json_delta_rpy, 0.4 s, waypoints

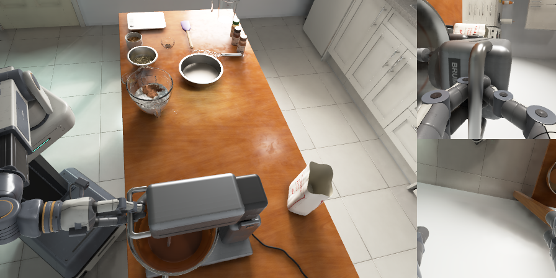R 580 -329 183, 0 0 -100, 52 86 0, 126, tips 0 -75 146, 12 74 147, -12 74 147. L 667 107 346, 69 68 -25, 17 18 97, 0, tips 0 3 143, 12 -4 147, -12 -4 146. Camera 857 20 906, -24 50 -83, 84 54 8

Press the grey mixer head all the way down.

{"right": {"position": {"x": -0.5, "y": -0.7, "z": 0.1}}, "left": {"position": {"x": -6.3, "y": -7.9, "z": -20.3}, "rotation": {"roll": -0.2, "pitch": 0.2, "yaw": 0.1}, "thumb": {"thumb_x": 0.0, "thumb_y": -6.6, "thumb_z": -4.4}, "index": {"index_x": 0.0, "index_y": 10.6, "index_z": -5.5}, "middle": {"middle_x": 0.0, "middle_y": 8.9, "middle_z": -4.4}}}
